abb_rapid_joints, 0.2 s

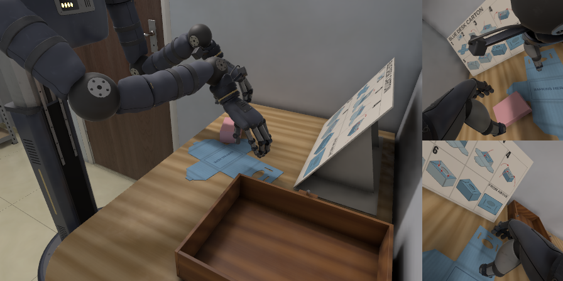R joints 45 -1 -70 71 2 -85 86, 572 55 75, 5 2 -100, 94 -35 4, 74, tips 15 3 125, 21 92 126, 4 93 125, -12 93 122, -27 94 107. L joints 0 13 -9 123 1 -86 20, 464 222 124, -1 0 -100, -99 -13 1, 76, tips 15 -4 125, 21 -94 126, 4 -96 125, -12 -97 122, -28 -97 106. Torso joints 781. Base. Camera 698 -604 478, -30 81 -51, 94 34 0
T_ROB_R: MoveAbsJ [45.3,-1.3,-70.1,71.2,2.3,-85.3,86.3], vmax, fine, tool0;
T_ROB_R: g_MoveTo 73.9;
T_ROB_R: Set_thumb [15.3,3.4,124.7];
T_ROB_R: Set_index [21.0,91.7,125.5];
T_ROB_R: Set_middle [4.0,92.8,125.3];
T_ROB_R: Set_ring [-12.4,92.9,121.6];
T_ROB_R: Set_little [-27.3,94.3,107.3];
T_ROB_L: MoveAbsJ [0.4,13.0,-8.5,122.8,1.1,-86.3,20.5], vmax, fine, tool0;
T_ROB_L: g_MoveTo 76.0;
T_ROB_L: Set_thumb [15.1,-3.6,125.3];
T_ROB_L: Set_index [20.9,-93.6,126.1];
T_ROB_L: Set_middle [4.1,-95.6,125.3];
T_ROB_L: Set_ring [-12.5,-96.9,121.5];
T_ROB_L: Set_little [-28.2,-97.3,106.0];
Set_torso [781.3];
Set_base [0.0,0.0,0.0];

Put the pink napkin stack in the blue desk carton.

T_ROB_R: MoveAbsJ [47.3,-1.8,-75.8,65.0,7.8,-83.6,91.9], vmax, fine, tool0;
T_ROB_R: g_MoveTo 75.6;
T_ROB_R: Set_thumb [15.2,1.7,124.9];
T_ROB_R: Set_index [21.0,92.8,125.5];
T_ROB_R: Set_middle [4.0,91.8,125.3];
T_ROB_R: Set_ring [-12.5,93.0,121.6];
T_ROB_R: Set_little [-27.2,94.3,107.4];
T_ROB_L: MoveAbsJ [-0.1,13.9,-12.9,116.7,-1.6,-79.1,25.4], vmax, fine, tool0;
T_ROB_L: g_MoveTo 82.3;
T_ROB_L: Set_thumb [15.2,1.9,124.7];
T_ROB_L: Set_index [21.0,-95.3,125.5];
T_ROB_L: Set_middle [4.1,-96.4,125.3];
T_ROB_L: Set_ring [-12.5,-97.1,121.6];
T_ROB_L: Set_little [-28.1,-97.3,106.3];
